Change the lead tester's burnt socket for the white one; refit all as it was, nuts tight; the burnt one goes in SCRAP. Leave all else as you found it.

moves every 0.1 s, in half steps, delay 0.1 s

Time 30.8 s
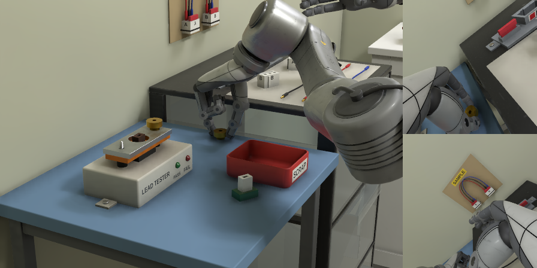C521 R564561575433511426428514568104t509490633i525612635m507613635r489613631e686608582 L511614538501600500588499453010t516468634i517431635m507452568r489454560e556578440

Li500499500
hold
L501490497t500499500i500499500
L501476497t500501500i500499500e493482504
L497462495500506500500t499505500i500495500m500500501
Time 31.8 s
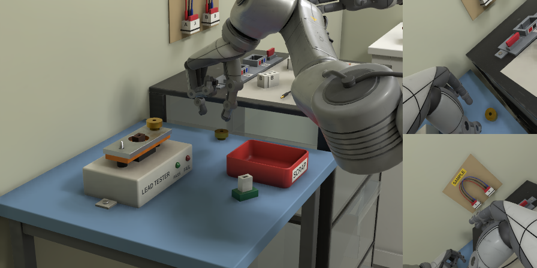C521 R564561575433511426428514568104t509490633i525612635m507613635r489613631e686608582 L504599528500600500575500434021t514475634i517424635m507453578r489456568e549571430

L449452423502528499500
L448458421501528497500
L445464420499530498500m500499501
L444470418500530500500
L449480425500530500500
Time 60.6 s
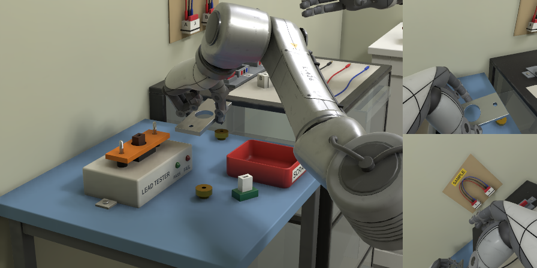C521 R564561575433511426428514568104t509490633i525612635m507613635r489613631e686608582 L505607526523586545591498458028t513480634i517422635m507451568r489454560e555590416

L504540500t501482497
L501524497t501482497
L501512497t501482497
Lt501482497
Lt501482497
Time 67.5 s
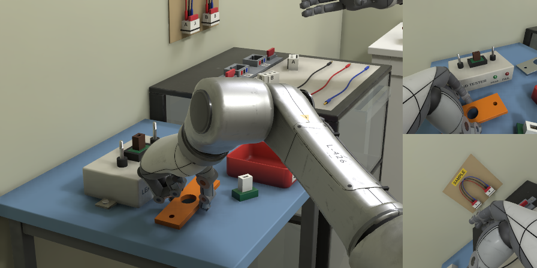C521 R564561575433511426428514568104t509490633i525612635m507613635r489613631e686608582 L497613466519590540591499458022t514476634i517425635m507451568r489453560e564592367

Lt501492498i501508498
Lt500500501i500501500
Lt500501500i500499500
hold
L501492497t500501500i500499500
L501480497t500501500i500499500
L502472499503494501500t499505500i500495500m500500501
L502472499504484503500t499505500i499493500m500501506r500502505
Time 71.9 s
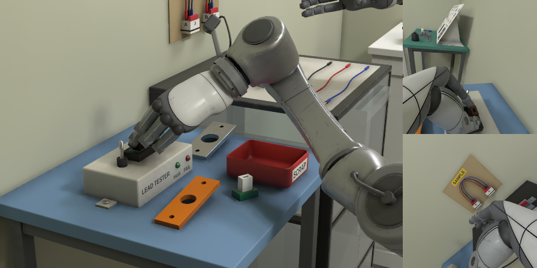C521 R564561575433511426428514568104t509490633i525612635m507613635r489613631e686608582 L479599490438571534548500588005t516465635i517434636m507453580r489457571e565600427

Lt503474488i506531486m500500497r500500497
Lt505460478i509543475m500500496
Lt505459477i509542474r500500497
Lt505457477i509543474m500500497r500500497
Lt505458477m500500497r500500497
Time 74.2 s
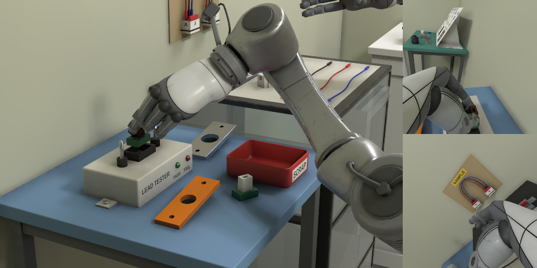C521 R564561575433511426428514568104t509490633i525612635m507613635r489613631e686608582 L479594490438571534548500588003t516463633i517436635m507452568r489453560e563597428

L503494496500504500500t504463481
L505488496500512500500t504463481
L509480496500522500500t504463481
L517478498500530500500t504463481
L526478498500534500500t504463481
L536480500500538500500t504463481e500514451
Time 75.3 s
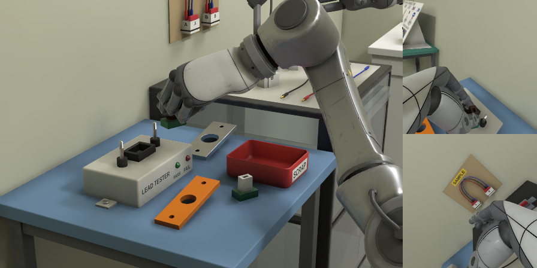C521 R564561575433511426428514568104t509490633i525612635m507613635r489613631e686608582 L496588492463571560585500553003t516463633i517436635m507452568r489453560e566605408

L566504508500538500500t503463481
L566510508502538499500t503463481e514514455
L563514507502538499500t503463481
L559516507500540500500t503463481
L555520507499540498500t503463481
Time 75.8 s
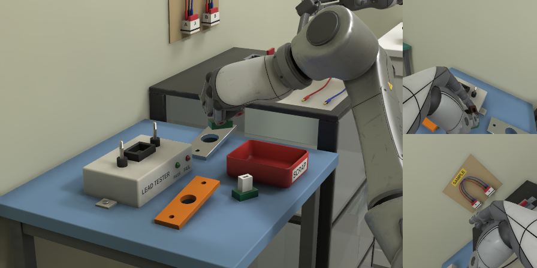C521 R564561575433511426428514568104t509490633i525612635m507613635r489613631e686608582 L513591495485570569598501521003t516463633i517436635m507452568r489453560e570609397

L547522506499540498500t503463481
L538524506502538499500t503463481
L529526504502536499500t503463481
L518526500500532500500t503463481
L508520498500526500500t503463481
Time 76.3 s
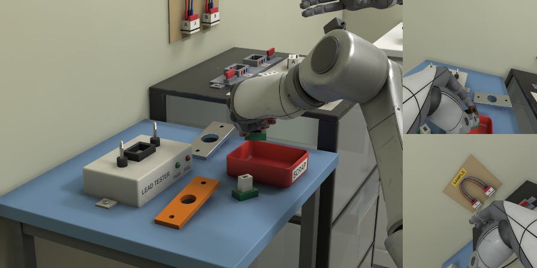C521 R564561575433511426428514568104t509490633i525612635m507613635r489613631e686608582 L525597497508571570599501488003t516463633i517436635m507452568r489453560e572609386

L502514499502518499500t503463481e492486475
L499506498t503463481e493488486
Lt503463481e496494495
Lt503463481
Lt503463481
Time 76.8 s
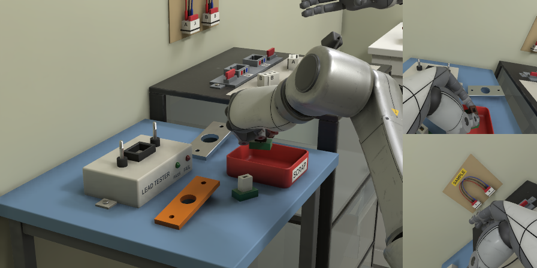C521 R564561575433511426428514568104t509490633i525612635m507613635r489613631e686608582 L525599497516570569597501477003t516463633i517436635m507452568r489453560e571607383

L503502496t503463481
L506514495499502498500t503463481
L512528492t503463481
L510538493t503463481
L505540496t503463481
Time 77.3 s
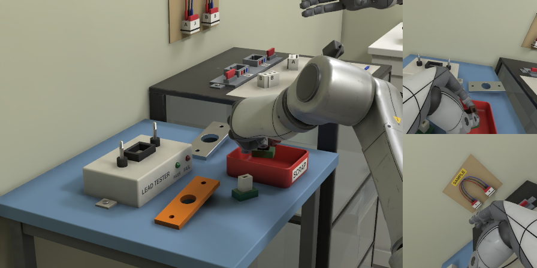C521 R564561575433511426428514568104t509490633i525612635m507613635r489613631e686608582 L527606496517571569597499476003t516463633i517436635m507452568r489453560e574609381

L501532497t503463481
L502522499t503463481
Lt503463481
Lt503463481
Lt503463481
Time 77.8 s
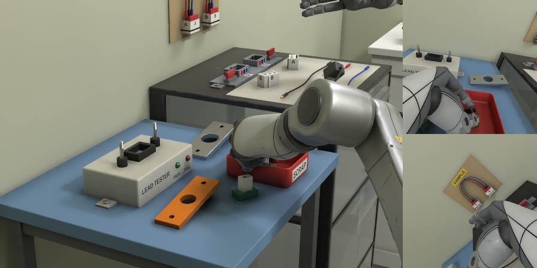C521 R564561575433511426428514568104t509490633i525612635m507613635r489613631e686608582 L527610496517570569597500476004t516463633i517436635m507452568r489453560e577612381

Lt503463481
Lt501471488i506532485
L499502498t500490497i502512496
Lt500501500i500499500
L502502499498500501500
L502502499
Lt500500499i500499500
Lt500502500i500498500
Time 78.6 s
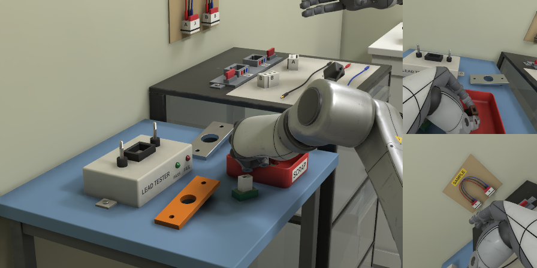C521 R564561575433511426428514568104t509490633i525612635m507613635r489613631e686608582 L527610496517571568597500476007t516466633i517434635m507452568r489453560e576612381

Lt499507500i499493500m500501503r500501503
Lt498511501i499489500m500500505r500501505
Lt498511501i499488500m500503506r500501506
Lt498510500i500489500m499501507r500501506
Lt499508500i500492500m499500507r500501505
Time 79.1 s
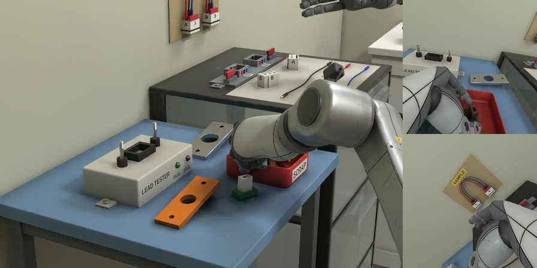C521 R564561575433511426428514568104t509490633i525612635m507613635r489613631e686608582 L527610496517571568597500476025t514478634i516420635m507454574r489455567e576612381

Lr500502504
Lm500499503r500501503
hold
Lr500500501
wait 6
L501496497
L501484497
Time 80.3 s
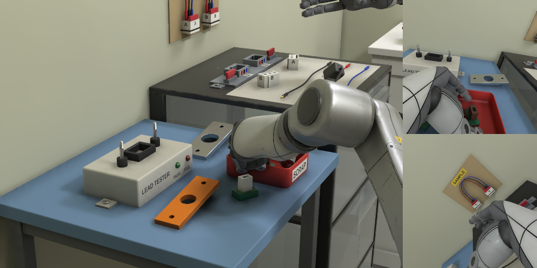C521 R564561575433511426428514568104t509490633i525612635m507613635r489613631e686608582 L527610496517571568597500476034t513484634i516415635m507453580r489456571e576612381

L501472497
L502464499
L502460499502498499500
L502460495503490501500
L503464487505480502500
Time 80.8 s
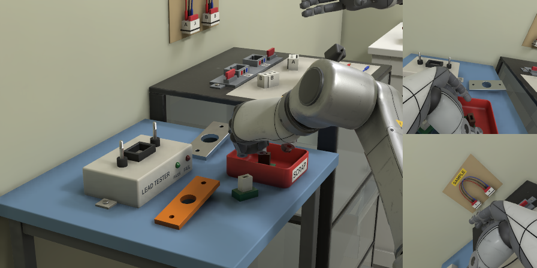C521 R564561575433511426428514568104t509490633i525612635m507613635r489613631e686608582 L527602496515570569598500479034t513484634i516415635m507453580r489456571e574609382

L504468476507472501500
L501470462507466501500
L500478446508464503500
L500488437510462502500e539528490
L499498434509462500500e545528487
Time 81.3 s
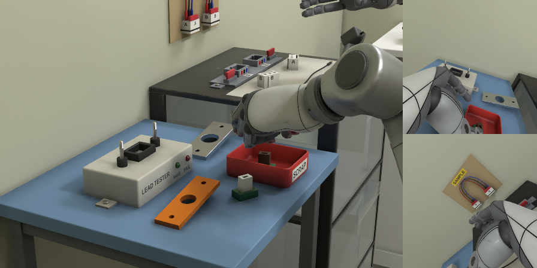C521 R564561575433511426428514568104t509490633i525612635m507613635r489613631e686608582 L526595484490565576599502512034t513484634i516415635m507453580r489456571e581616383

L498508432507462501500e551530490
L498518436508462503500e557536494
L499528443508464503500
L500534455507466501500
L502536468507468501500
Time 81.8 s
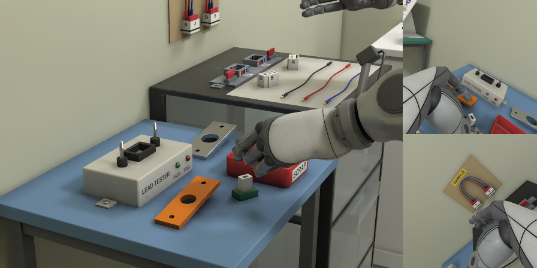C521 R564561575433511426428514568104t509490633i525612635m507613635r489613631e686608582 L524601470466559573591501542034t513484634i516415635m507453580r489456571e596625382

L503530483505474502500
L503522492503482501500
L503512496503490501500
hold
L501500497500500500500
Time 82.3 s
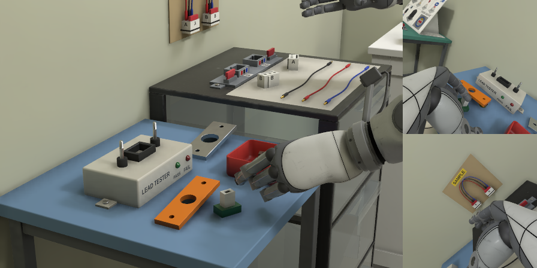C521 R564561575433511426428514568104t509490633i525612635m507613635r489613631e686608582 L524605468457557570585500552034t513484634i516415635m507453580r489456571e603629385

hold
hold
L496488491
L489480478
L479480457e484484468
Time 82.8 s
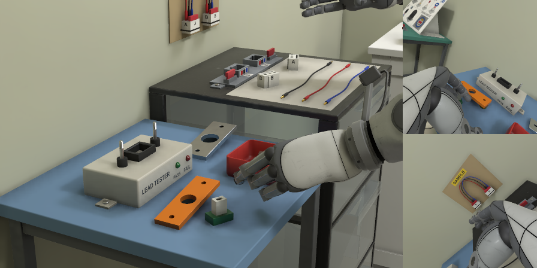C521 R564561575433511426428514568104t509490633i525612635m507613635r489613631e686608582 L522603465457558570585500552034t513484634i516415635m507453580r489456571e602628384

L469486437500498500500e489482450
L464496426e498482441
L466506430e506486444
L475514450e513492458
L486518471e514496478
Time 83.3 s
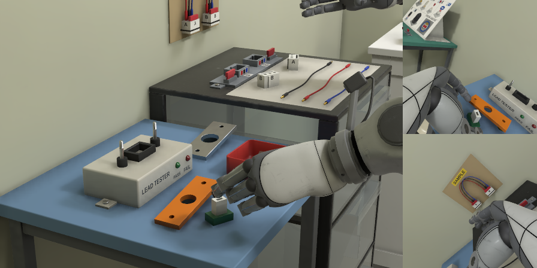C521 R564561575433511426428514568104t509490633i525612635m507613635r489613631e686608582 L514603451457558570585500553034t513484634i516415635m507453580r489456571e602624371

L496512488e509500491
L500504496e502502499
Le499500503
hold
L500500500t500499500i500502500
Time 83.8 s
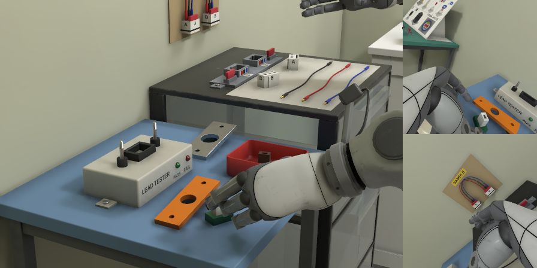C521 R564561575433511426428514568104t509490633i525612635m507613635r489613631e686608582 L514605450457558569585500553033t513484634i516415635m507453580r489456571e603624370

L496506506t501495500i500505500
L490512516t501492500i500509500
L485518528t502490500i500510500
L482524531t501490500i500511500
L486520525t501491500i500511500
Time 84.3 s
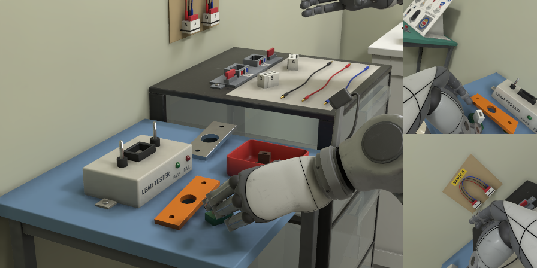C521 R564561575433511426428514568104t509490633i525612635m507613635r489613631e686608582 L510610455457558569585500553016t515472634i516428636m507453580r489456571e602625374

L490514516t502491500i501512500
L495506507t502491500i501506500
Lt502492500i501506500
L502498499t501488496i503516494m500500499r500500499
Lt503474488i506532484m500500496r500500497
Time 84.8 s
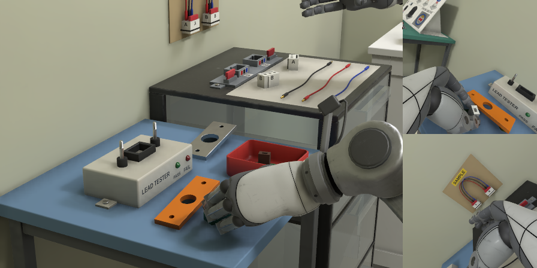C521 R564561575433511426428514568104t509490633i525612635m507613635r489613631e686608582 L509611457457558569585500553005t516465634i518436636m507453579r489456571e602626377

Lt504465482i508539477
Lt505462481i507536479m500500497r500500497
Lt505460480i508536479m500500497r500500497
Lt505460480i508536478m500500497r500500497
Lt505460480i508537478m500500497r500500497
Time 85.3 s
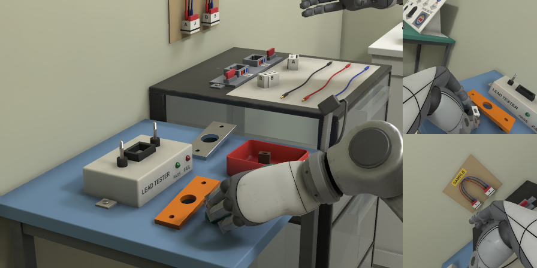C521 R564561575433511426428514568104t509490633i525612635m507613635r489613631e686608582 L509611457457558569585500553004t516465633i517438635m507452574r489456566e602626377

Lt505461480m500500497r500499497
Lt505462481m500500497r500499497
Lt505462482i508536479m500500497r500499497
Lt505463482m500500497r500499497
Lt505463482m500500497
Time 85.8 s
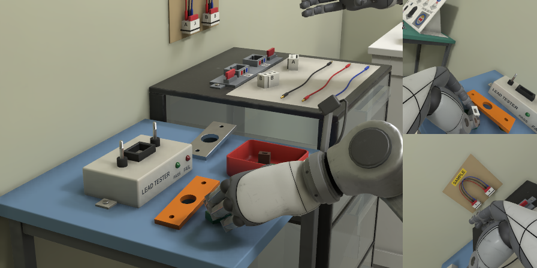C521 R564561575433511426428514568104t509490633i525612635m507613635r489613631e686608582 L509611457457558569585500553004t516465634i517438635m507452570r489455562e602626377

Lt504464482i507535480m500499498r499499499
L501494497t504464483e494496496
L500486500500498500500t504463482i507534480e487496502
L495472507500490500500t505463482i507535480r500499500e477498527
L486462520500482500500t505463482e466500557
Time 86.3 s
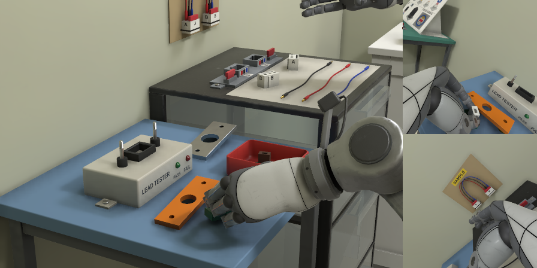C521 R564560575433511426428514568104t509490633i525612635m507613635r489613631e686608582 L508607458454558567582500557005t516465633i518438635m507451568r489454561e600625378

L468452540500476500500t505462481i507535479e448494588
L452450557500474500500t505462481e432484607
L441450567500474500500t505462482e429472613
L439456570500476500500t505462481i508536479e434464610
L437460571501478502500t505462481e439456606
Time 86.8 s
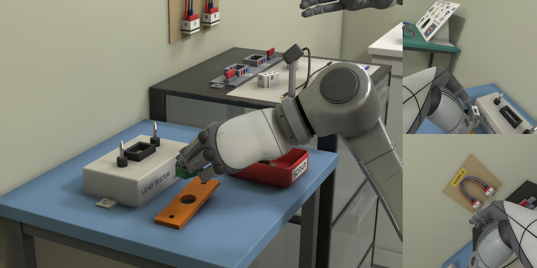C521 R564561575433511426428514568104t509490633i525612635m507613635r489613631e686608582 L493596474440558556568500573005t516465633i517438635m507451568r489453561e584620404

L437466571501476502500t505462481e441448598
L439478570500474500500t505462481i508536479e436436583
L445490565500472500500t505462481e438430568
L461502544501476502500t505462481e455446549
L479510521501480502500t505462481e477468531
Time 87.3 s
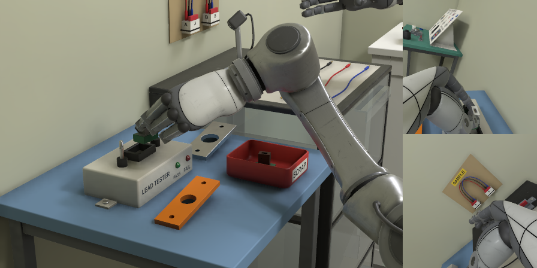C521 R564561575433511426428514568104t509490633i525612635m507613635r489613631e686608582 L480593489429557541550500587005t516465633i517438635m507451568r489453561e570606424

L493514504t505462481e491488513
L499512498t505462481
Lt505462481
Lt505462481
Lt505462481
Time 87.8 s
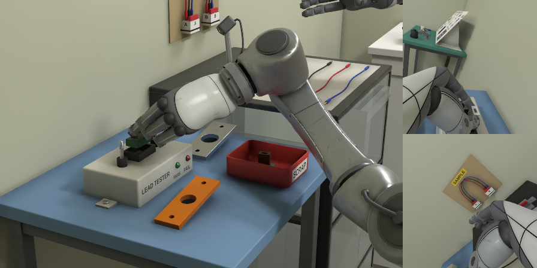C521 R564561575433511426428514568104t509490633i525612635m507613635r489613631e686608582 L479595489428557539548500588005t516465633i517438635m507451568r489453561e569605425

Lt505462481
L503500496t505462481
L503502496502496499500t505462481
L505504496504494500500t505462481
L504506498504496500500t505462481
L503508496t505462481
L501506497t505462481
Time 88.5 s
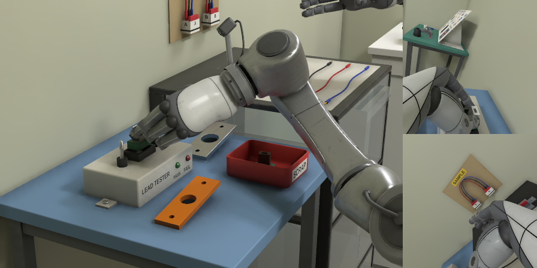C521 R564561575433511426428514568104t509490633i525612635m507613635r489613631e686608582 L479597489427557538545498589005t516465633i517438635m507451568r489453561e570605426

L501506497t505462481
Lt505462481
Lt505462481
Lt505462481
Lt505462481
L501500497t505462481
